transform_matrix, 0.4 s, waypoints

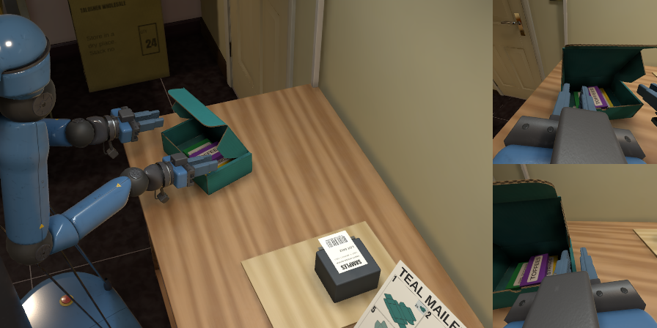R 504 -175 119, 98 -9 -19, -7 -99 12, 22. L 464 33 157, 97 -12 -19, -15 -98 -14, 22. Base. Camera -157 -1283 1331, 42 59 -69, 81 -59 -2
right matrix: 0.201 -0.070 0.977 0.504 0.102 -0.990 -0.092 -0.175 0.974 0.118 -0.192 0.119; gripper: 0.022
left matrix: 0.167 -0.147 0.975 0.464 -0.164 -0.979 -0.120 0.033 0.972 -0.140 -0.187 0.157; gripper: 0.022
base: 0.000 0.000 0.000

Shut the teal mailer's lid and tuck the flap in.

right matrix: 0.431 -0.051 0.901 0.511 0.221 -0.962 -0.160 -0.216 0.875 0.268 -0.403 0.133
left matrix: 0.249 -0.343 0.906 0.450 -0.327 -0.910 -0.255 0.004 0.912 -0.233 -0.339 0.210; gripper: 0.059
